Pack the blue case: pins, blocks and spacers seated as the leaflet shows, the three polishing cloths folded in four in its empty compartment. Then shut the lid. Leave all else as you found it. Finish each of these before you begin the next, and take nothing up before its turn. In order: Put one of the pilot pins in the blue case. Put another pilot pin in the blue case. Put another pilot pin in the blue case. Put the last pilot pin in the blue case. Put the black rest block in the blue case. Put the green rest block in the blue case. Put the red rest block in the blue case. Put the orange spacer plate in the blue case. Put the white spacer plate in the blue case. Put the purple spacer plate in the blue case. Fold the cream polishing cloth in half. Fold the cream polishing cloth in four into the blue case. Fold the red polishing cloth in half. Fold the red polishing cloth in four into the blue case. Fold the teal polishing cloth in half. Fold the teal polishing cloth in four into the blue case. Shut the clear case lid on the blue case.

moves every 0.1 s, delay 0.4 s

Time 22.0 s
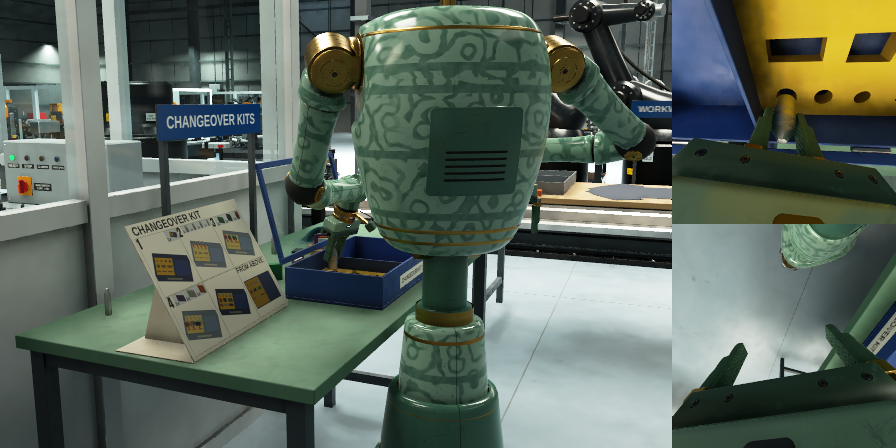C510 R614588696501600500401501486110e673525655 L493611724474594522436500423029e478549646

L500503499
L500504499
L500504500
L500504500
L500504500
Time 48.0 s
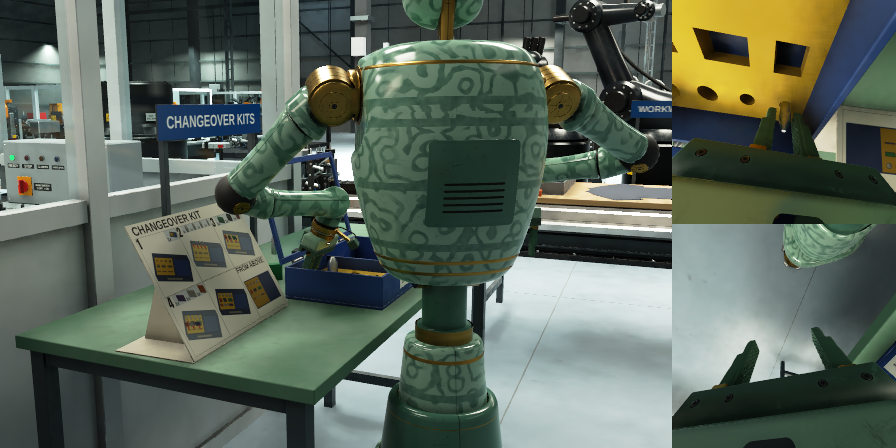C510 R618603695501600500401501485069e677533659 L477614685467593517453499412023e440552630

R544484494498497500500 L527472515500510502500
R544484494499497499500 L534478519501514502500
R545484494499497499500 L536482521501515501500
R545484493498497500500 L537484521501515501500
R544484493498497500500 L538485521501516501500
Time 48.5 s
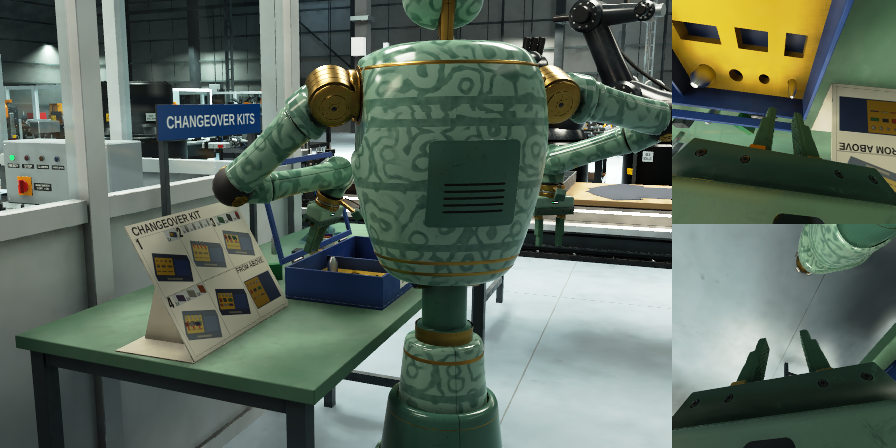C510 R640595692501600497402500479044e688514650 L482595687468593520447500415023e438548635

R544484494498497499500 L538486521501516501500e523497529
R544484494498497499500 L538487521501516500500e522493530
R544483494499497500500 L538487522502516500500e524495526
R544483493499497500500 L538488522502516500500
R544483493499497499500 L539488521502516500500
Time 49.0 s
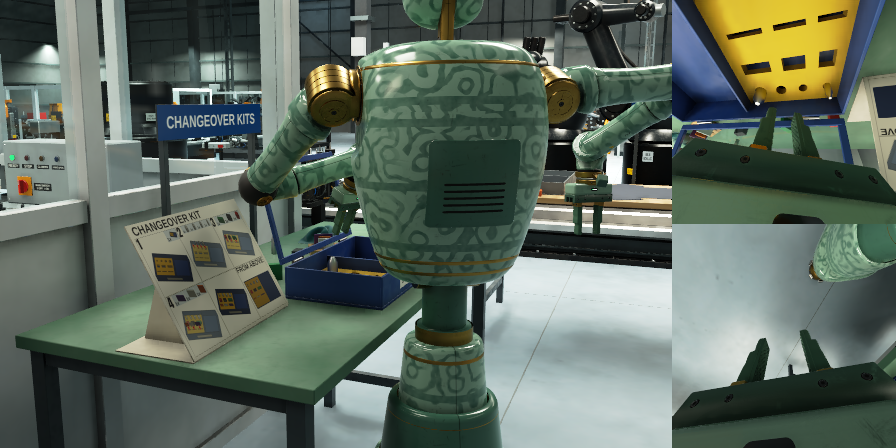C510 R661587689501600495403500474044e691492641 L500587697472591529427499431023e451550651

R544484493498497499500e498489490 L539488521502516500500
R544484494498496499500e499494490 L538488521502517500500
R544484494499496499500e499496492 L538489521502517500500
R540486494499497499500e500499494 L535491519501515500500
R535487495499498499500e500500497 L530491517501513499500
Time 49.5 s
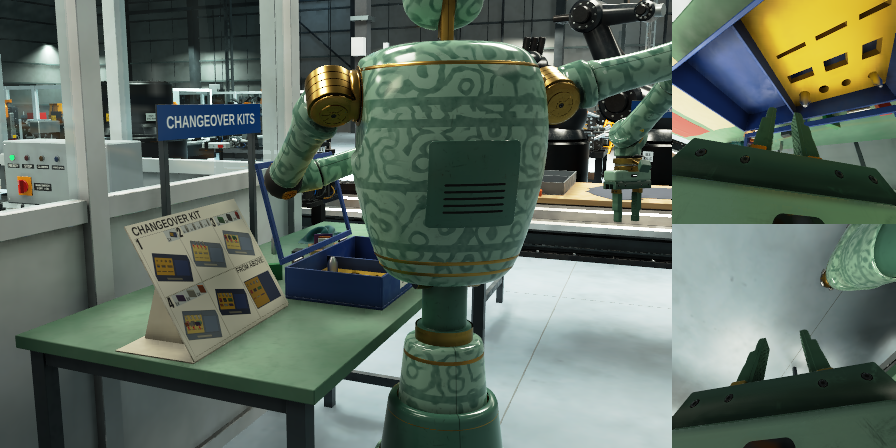C510 R687577686503600493405500468044e689478634 L522580710482590539409500458023e464548664

R527490496499498499500 L523493513502510499500
R519492497 L516495509502507499500
R509495498 L508498505
L502499502500501500500
hold
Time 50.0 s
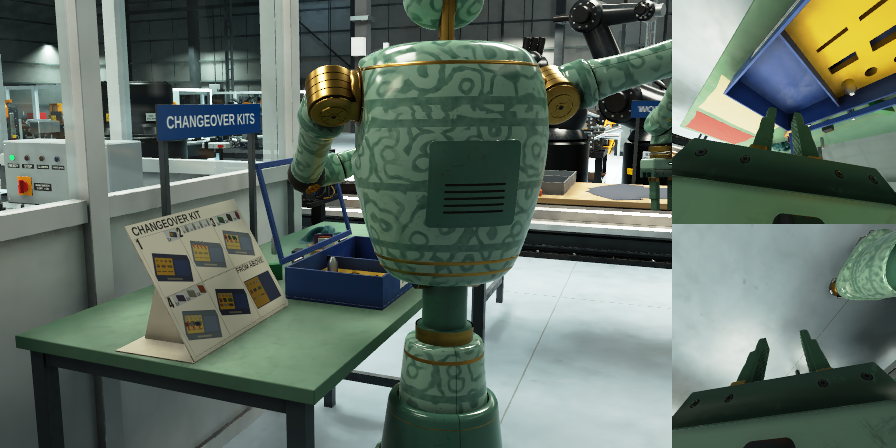C510 R708570683504599490407500463044e689477630 L541574721493589545401500484023e478546672

R500500500
R500500500 L500500499
hold
R500502500 L500502499
R500508500499500500500e499505504 L500508500e500511498
R500516499e498510506 L499517500e501522499
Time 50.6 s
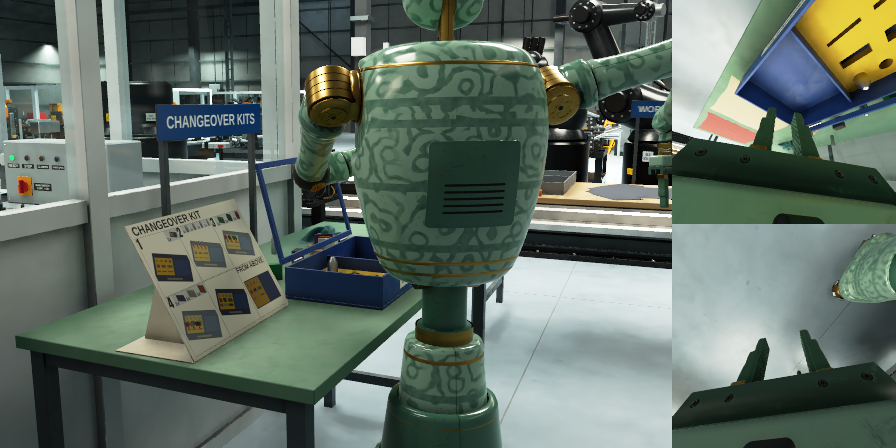C510 R712568683504599490407500462044e689476629 L544574723495589546401500489023e481545673

R499522500e497515506 L499524500e501529499
R500526500e498518507 L500527501e501530498
R500525500e498518506 L500524500e501528499
R500522499e498517504 L500521499e501526500
R500520499e498516503 L500520499e501526500
R500519500e498516504 L500520500e502527500
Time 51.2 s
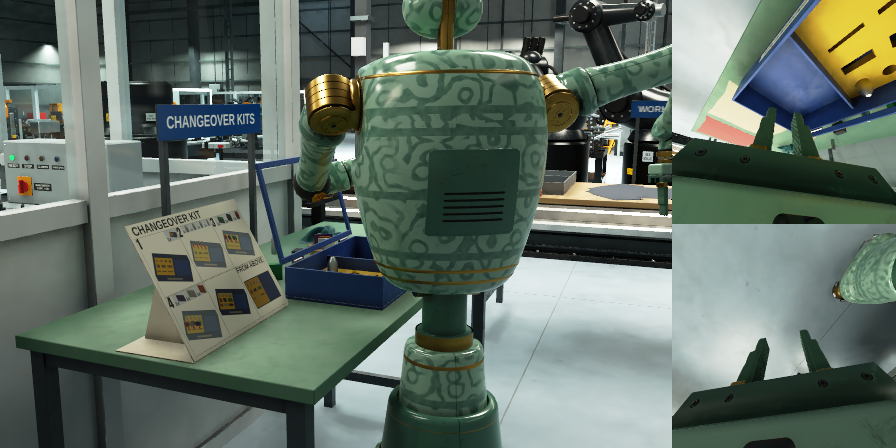C510 R712575683504599489407500463044e688481632 L544581722495589546401500489023e481553672

R500517500e497514503 L500517500e503527501
R499511499e496510501 L500510500e505524501
R499503499 Le504514499
L500499499
hold
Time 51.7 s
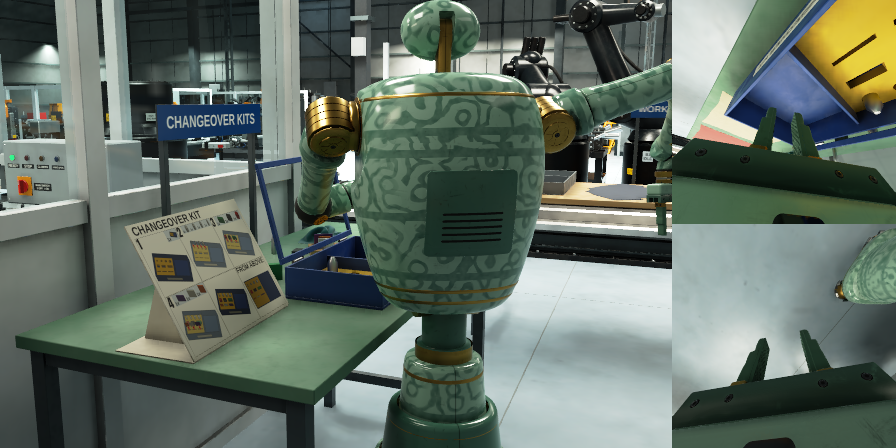C510 R712587683504599489407500462044e687490635 L544593722495589546401500489023e482567672

hold
hold
hold
B500498503
B499496506
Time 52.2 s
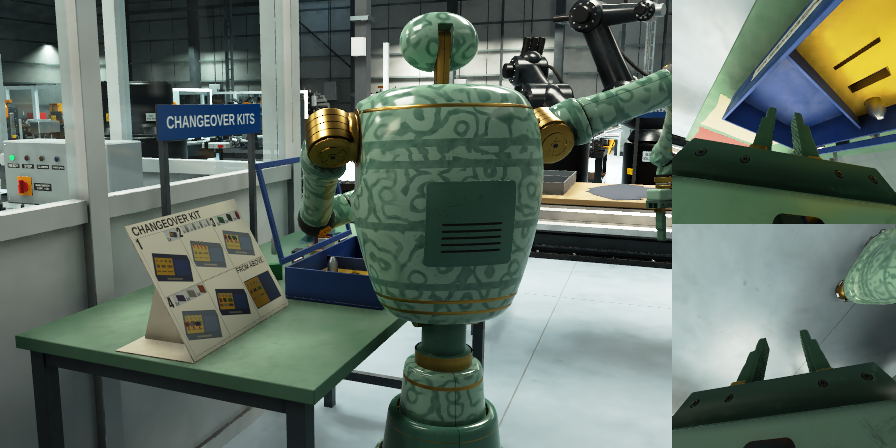C510 R712590682504599489407500462044e686493635 L544595722495589546401500489023e484573672

B499494509
B499492513
R500500500 B499489517
B498487520
B498485523
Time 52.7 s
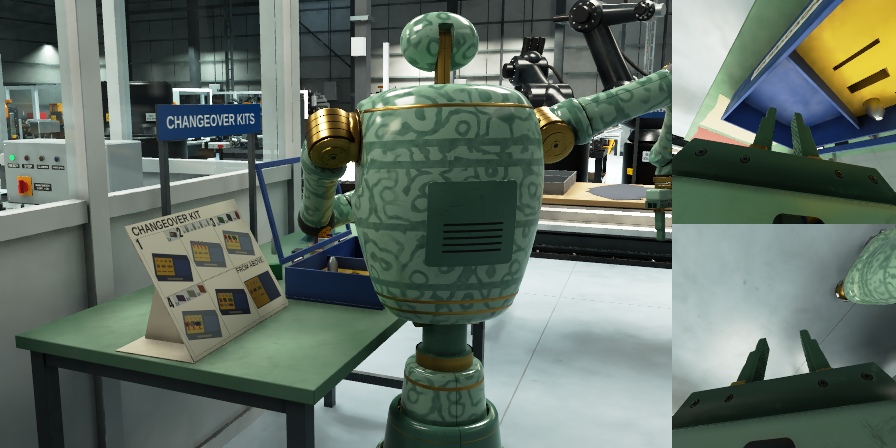C510 R712590684505599489408500462044e687493636 L543595722494589546401500488023e484574672

B498483527
B497480530
B497478533
B497476536
B497474540
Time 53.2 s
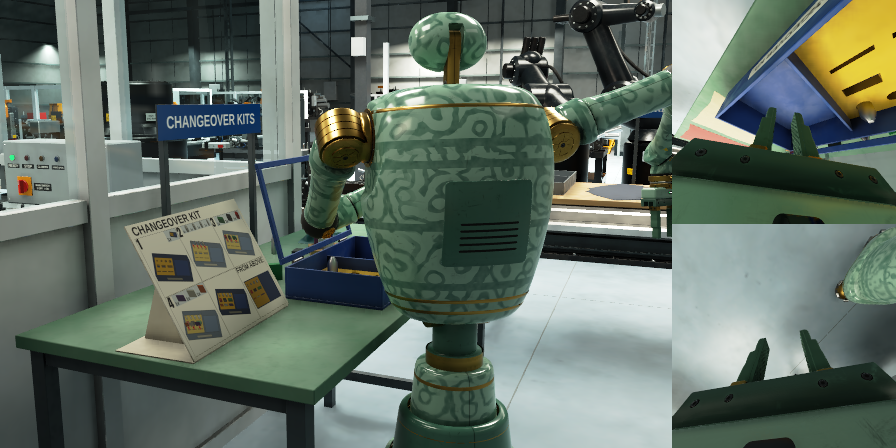C510 R713590694505599490410500456044e691493645 L542595721491589545402500481023e486574667

B497472543
B497471545
B496469548
B496467551
B496465554
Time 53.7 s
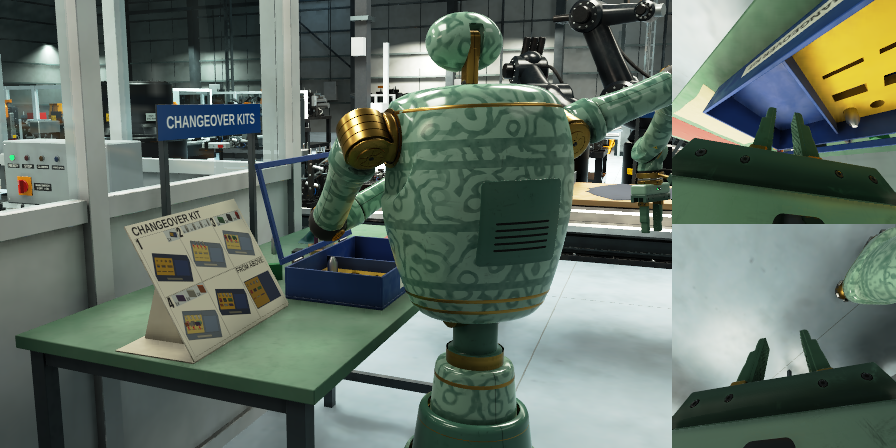C510 R713590714506599490417500444044e698493663 L540595719485589544405500469023e492574658

B496463556
B496462558
B496461560
B496459562
B496458564
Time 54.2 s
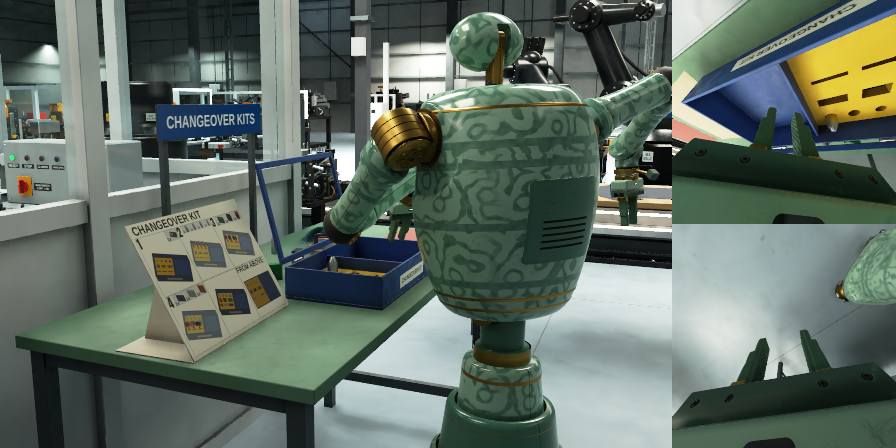C510 R709590742508599492428500430044e703493689 L538595716478589540412500452023e501574647

B496457566
B496456567
B496455569
B495454570
B495453571
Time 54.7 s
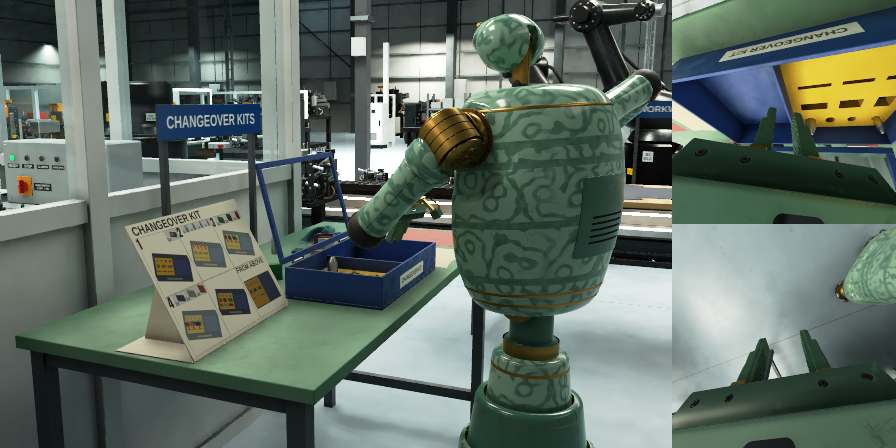C510 R696590776510599494446500416044e703493723 L536595712469589534425500433023e516574636

B496453572
B496452573
B496452574
B496452574
B495451574
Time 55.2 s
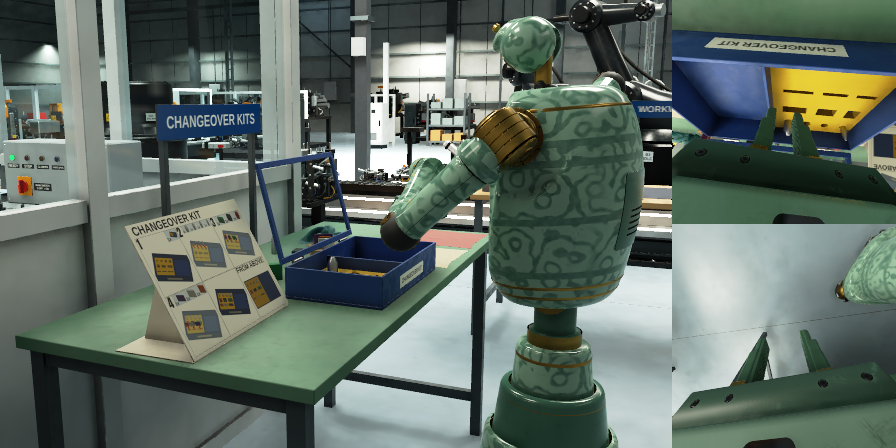C510 R673590809511599496469500405044e693493759 L535595706461589525445500416023e535574628

B495451574
R500500500500500501500 B496451574
B496452574
B496452574
B496452573
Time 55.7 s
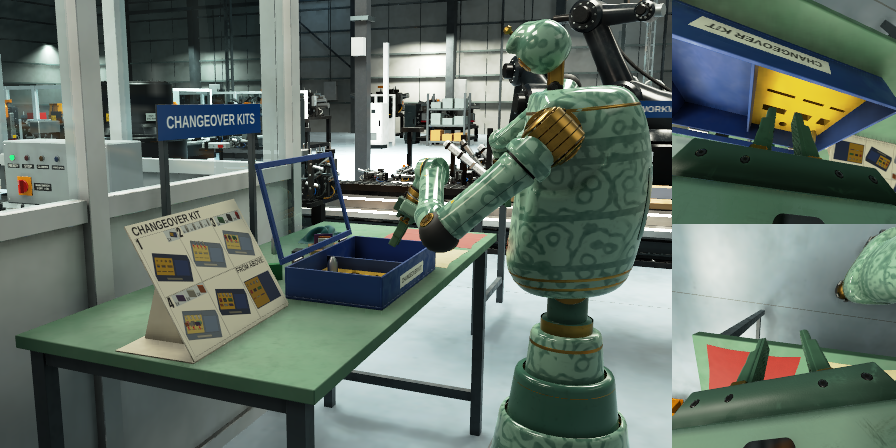C510 R640590837512599500497500400044e673493795 L535595700456589514470500405023e557574625

B495453572
B495454571
B496454570
B496455569
B496456567
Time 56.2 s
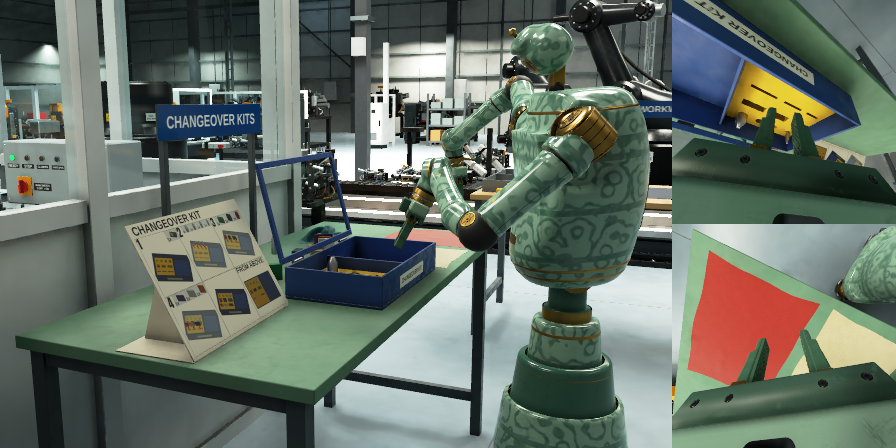C510 R601590855510599503524500403044e644493823 L537595694454589501497500400023e578574628

B496457566
B496458564
B496459562
B496460560
B496462558
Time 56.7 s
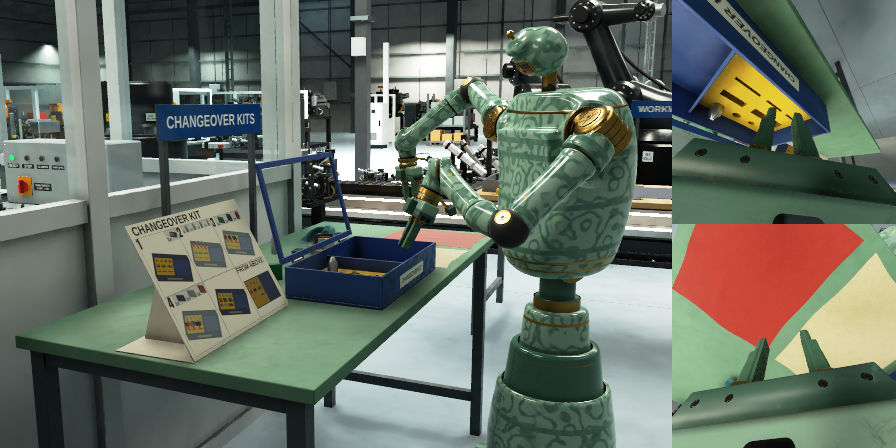C510 R560590861510599505548500412044e611493842 L540595690455589489523500403023e597574636

B496464556
B496465554
B496467551
B496469548
B497470545
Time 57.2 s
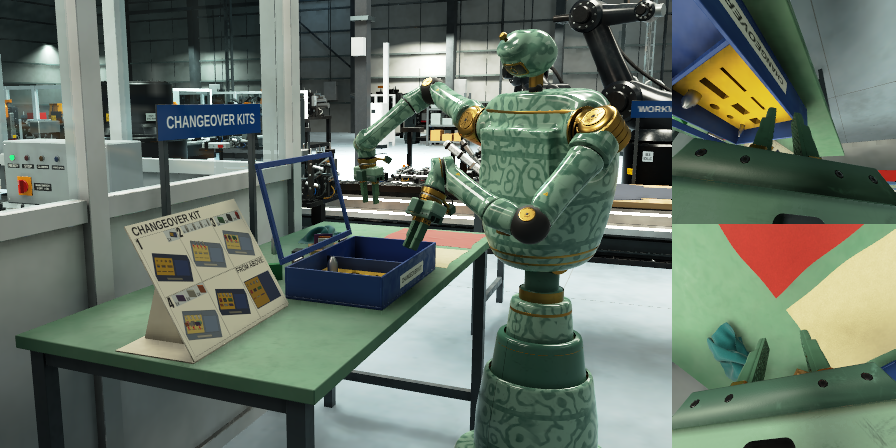C510 R524590858508599507567500426044e578493851 L544595687459589479545500411023e612574647

B497472542
B497474539
B497476537
B497478533
B497481530
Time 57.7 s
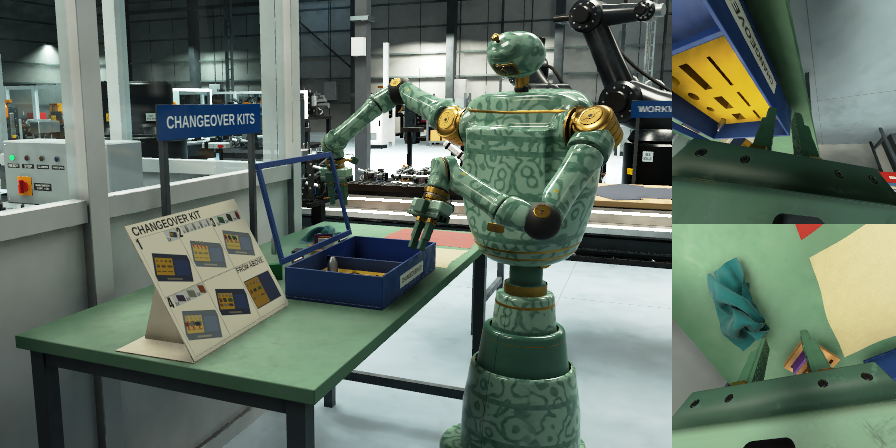C510 R496590849507599509580500440044e550493852 L548595684463589472561500420023e622574659

B498483527
B498485523
B498487520
B499489517
B499491513
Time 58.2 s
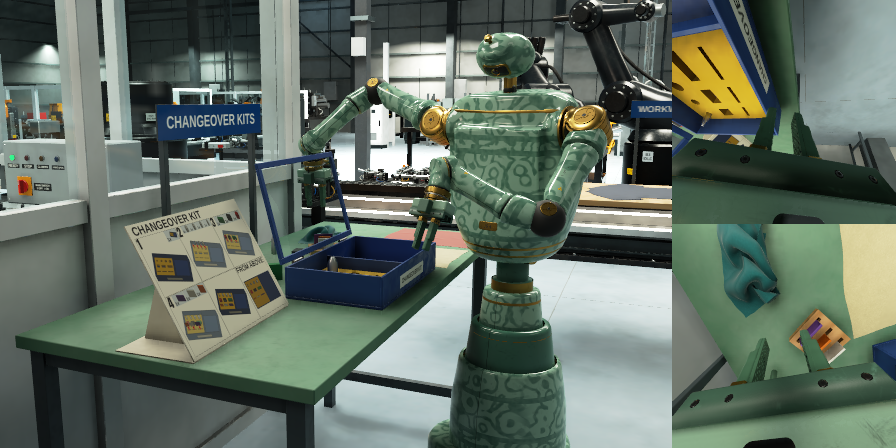C510 R478590840505599509587500451044e531493850 L551595684467589467571500429023e627574668

B499494509
B499497506
hold
hold
hold
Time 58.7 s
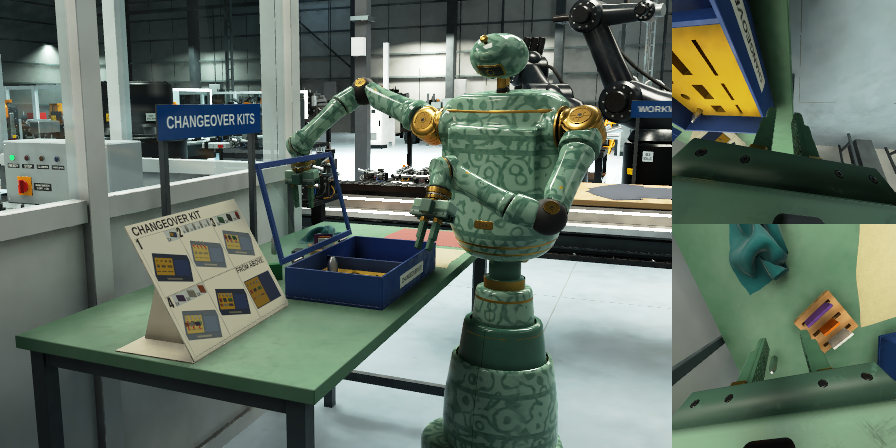C510 R468590834505599510590500457044e521493848 L552595683470589465575500434023e630574673

hold
R497499495500499500504
R494497489500498500500
R489497484500496500500
R484498480499495501500
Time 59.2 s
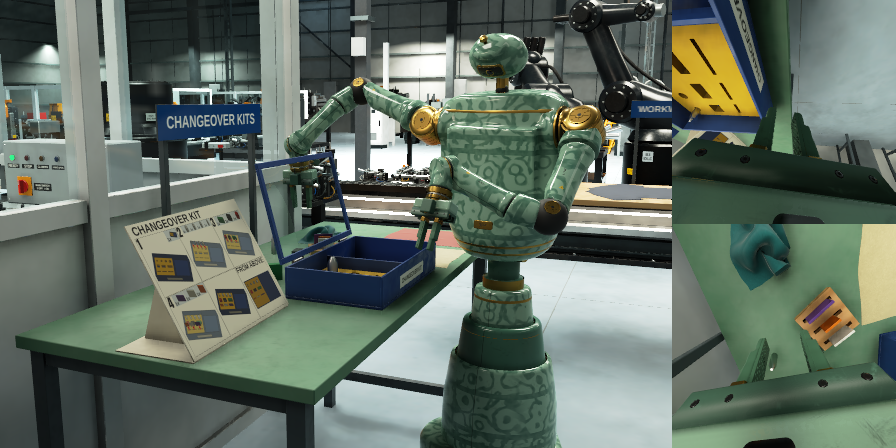C510 R467590833505599510591500458044e519493847 L553595683470589465576500435023e630574673

R479499475498494501500
R475501474497492501500
R472505476495491502500
R470509479493490502500
R469512483492489503500
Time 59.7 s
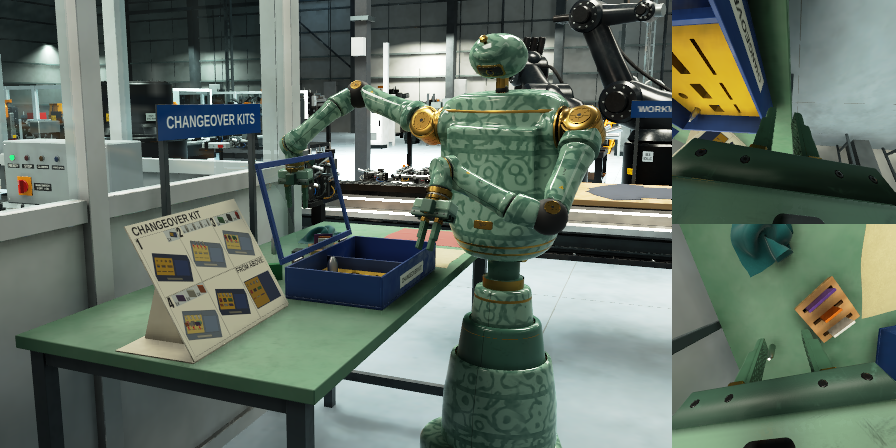C510 R463589827504599509593500463048e516496846 L553595683470589465576500435023e630574673

R470515486491489503500
R476515484489490503500
R484513479489490502500
R493509473489490502500
R500507468488490502500
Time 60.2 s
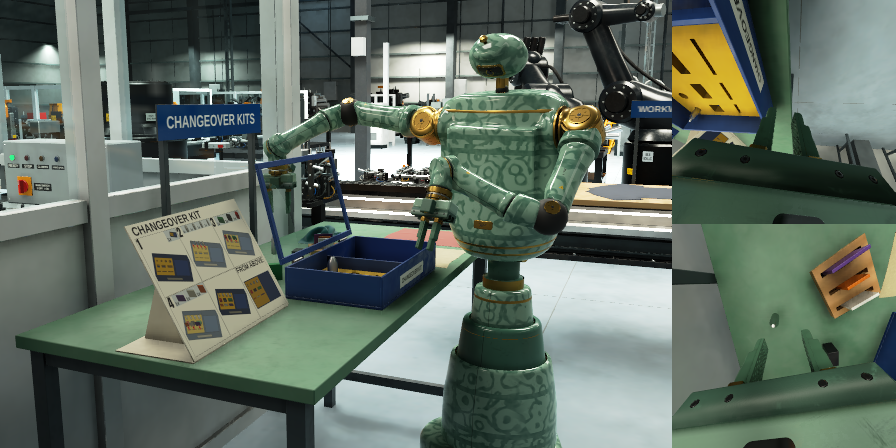C510 R449592816501600501597499477048e509512842 L553595683470589465576500435023e630574673

R507505465488491501500
R511503463489492501500
R514501463490492500500
R516500464491492499500
R517499464492493499500
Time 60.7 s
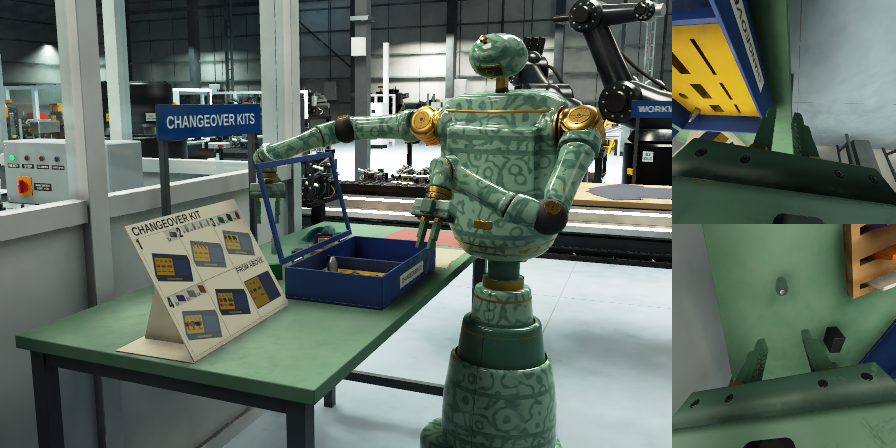C510 R441599803500598479600499498048e506525838 L553595683470589465576500435023e630574673

R518499465492494499500
R518499465491494499500
R519499466491494499500
R519499466492495499500
R519499466493495498500
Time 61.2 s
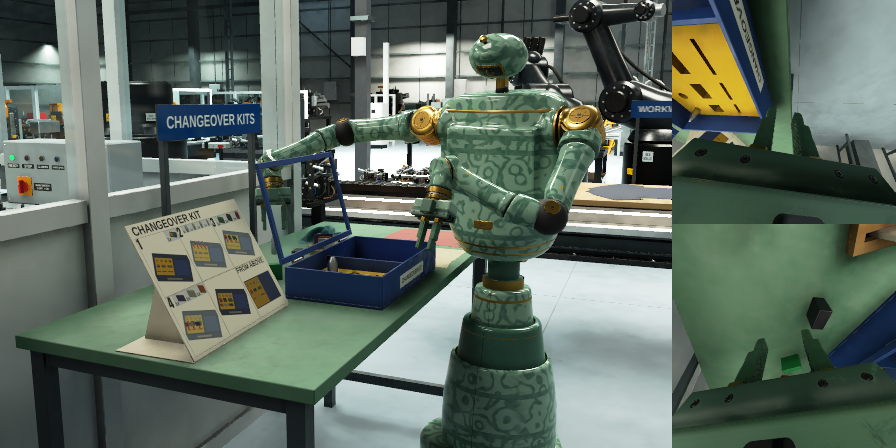C510 R448600783505593463599500513048e505527837 L553595683470589465576500435023e630574673

R519500465493494498500
R519502466492494498500
R518505466492494498500
R518507468493494498500
R516510472494495498500
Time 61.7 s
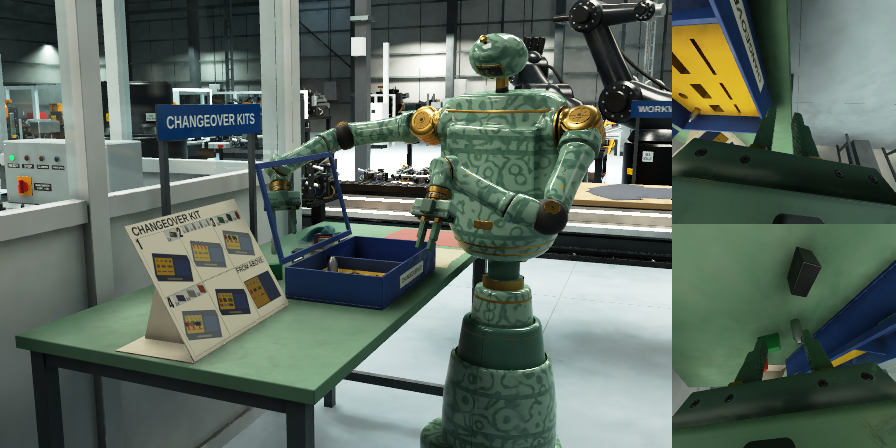C510 R458600764512586451597500523048e505531835 L553595683470589465576500435023e630574673

R513513477495497498500
R508514486497498499500
R504512494498499500500
R502507498
hold
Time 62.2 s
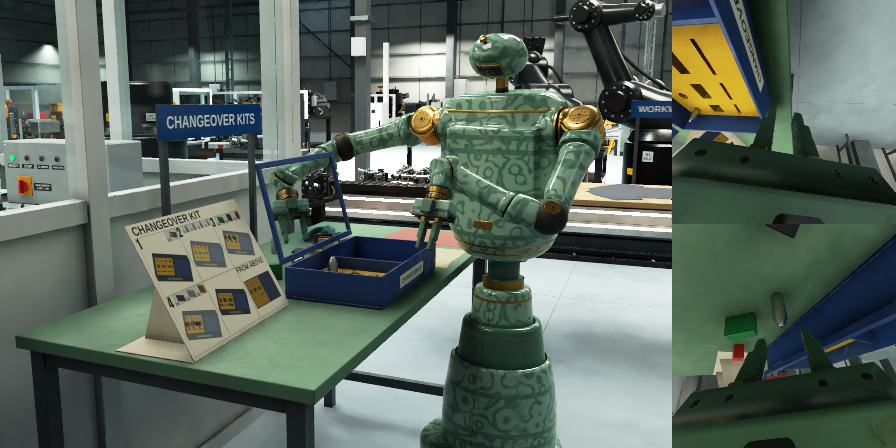C510 R467603747521579442594500533048e503540830 L553595683470589465576500435023e630574673

hold
hold
hold
hold
hold
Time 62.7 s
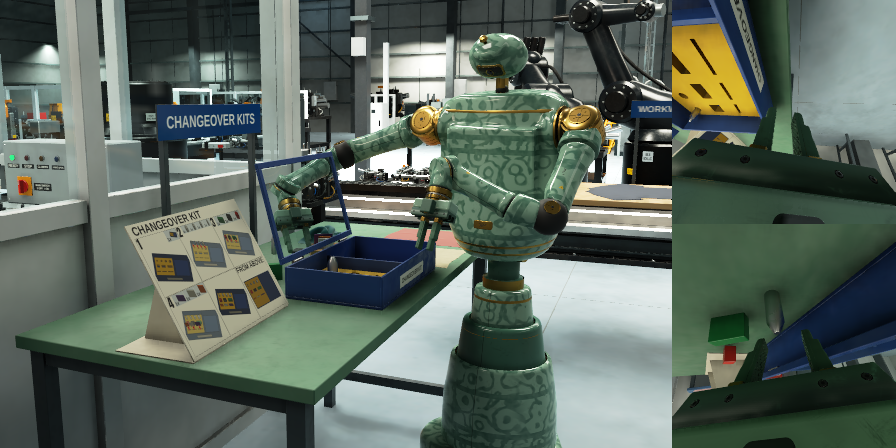C510 R470609743522577440594500535048e504545827 L553595683470589465576500435023e630574673

hold
R499501499
R498504498
R497507497
R498510497
R499514498
R500515499
R500515500
R500513501
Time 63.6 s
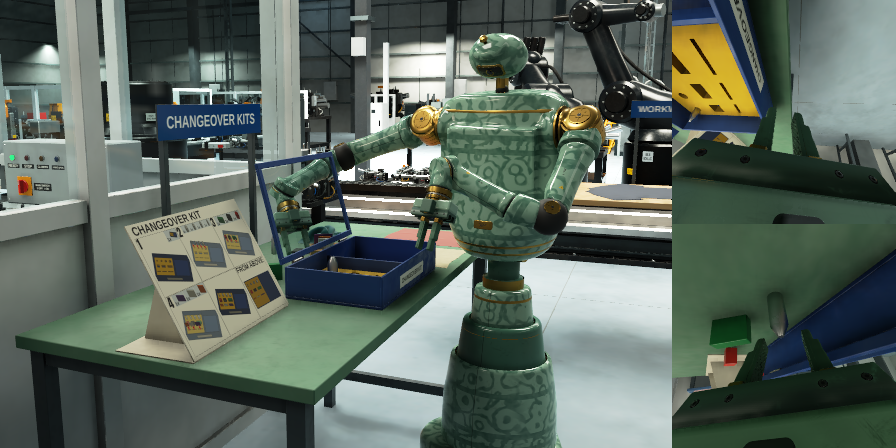C510 R468611742522577440594500535048e504547826 L553595683470589465576500435023e630574673

R500510500
R500506500
R501503500
hold
R500499500500499500500
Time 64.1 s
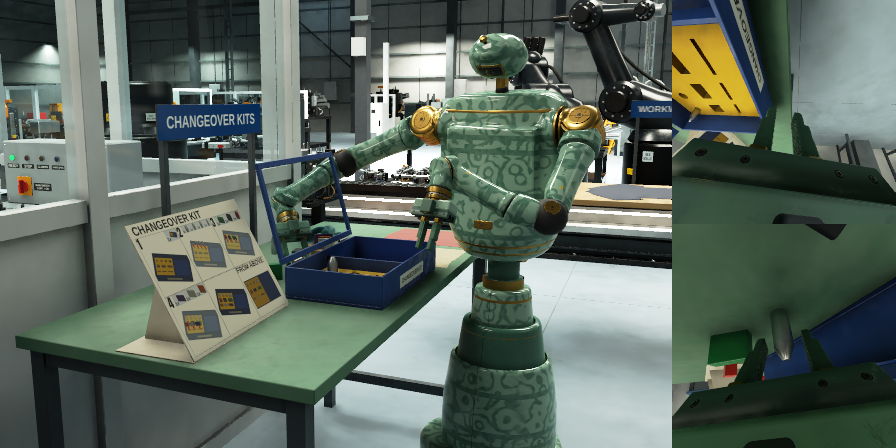C510 R468619742523577440594500535048e505552822 L553595683470589465576500435023e630574673

R500499500
hold
R501500500500500500460
R500499500500500500460e498495500
R500499500500500500460e499495501
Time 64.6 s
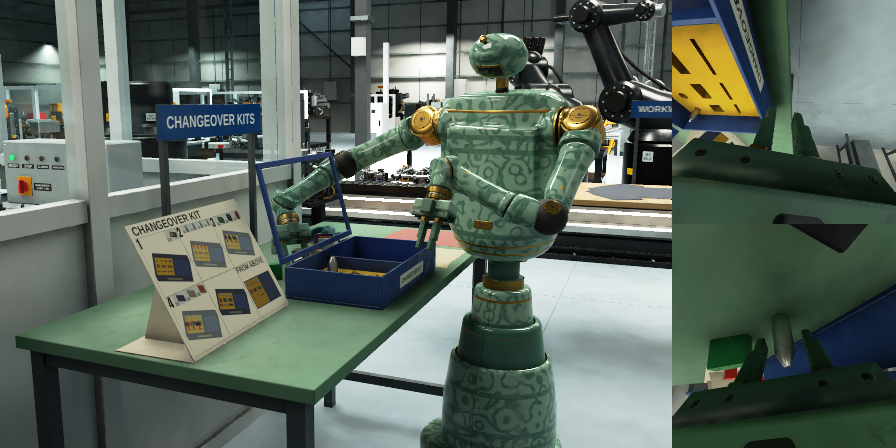C510 R468620742523577440593500536048e505553822 L553595683470589465576500435023e630574673

R499499500500501501490
R501499500500500500490
R501499501500500500490
hold
hold
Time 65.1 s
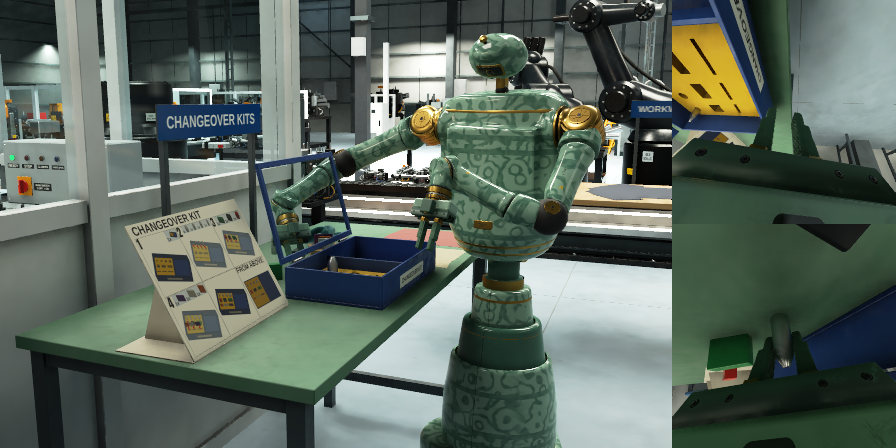C510 R468620742523577440593500535024e504552821 L552595683470589465576500435023e630574673

R500496501
R499492501
R498488503500501500500
R497485507501503500500
R495483512501505500500
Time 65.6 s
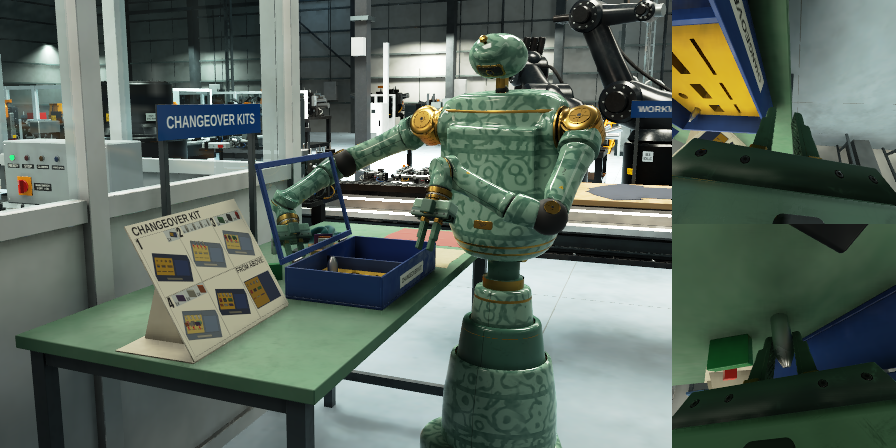C510 R468620742523577440594500535025e504552822 L553595683470589465576500435023e630574673

R492483515502506501500
R490485519502507501500
R489485521502509501500
R488487524503510500500
R488488524503510500500
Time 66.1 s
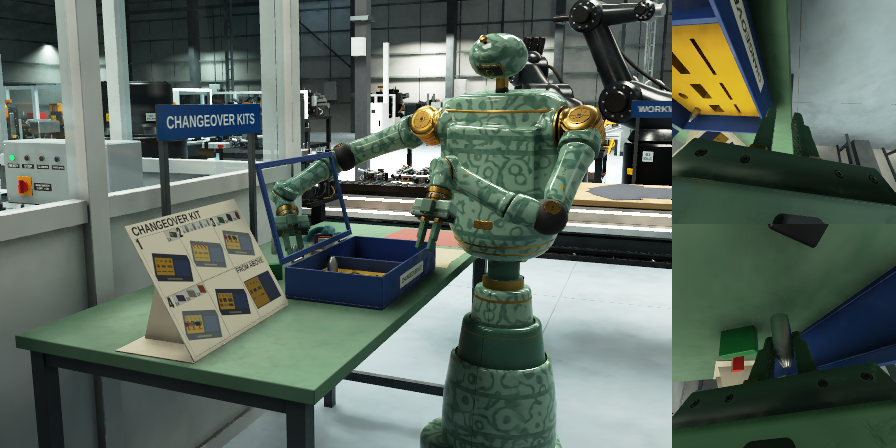C510 R466613746519578440595500530025e504547826 L553595683470589465576500435023e630574673

R487489524503510500500
R487490525503510500500
R487491525504510500500
R487492526504510500500
R487492525503511500500
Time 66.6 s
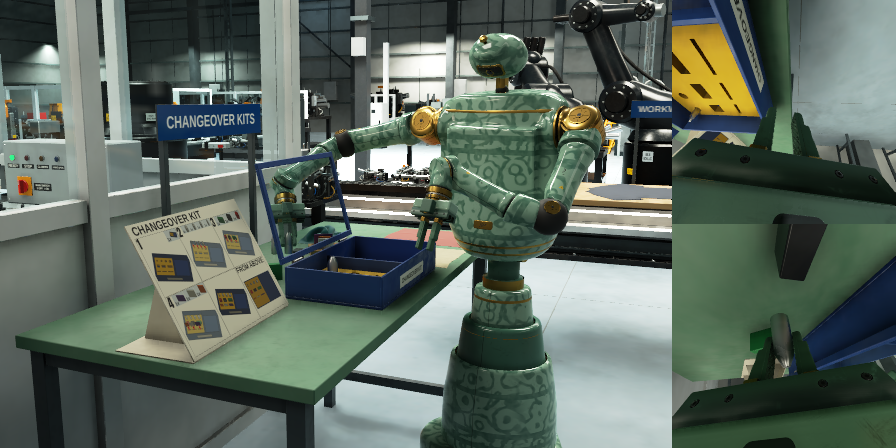C510 R460607757508581442599500513025e505536834 L553595683470589465576500435023e630574673

R487493526503511500500
R487493526504510500500
R487493526504510500500
R487493526503511500500
R487493526503511499500
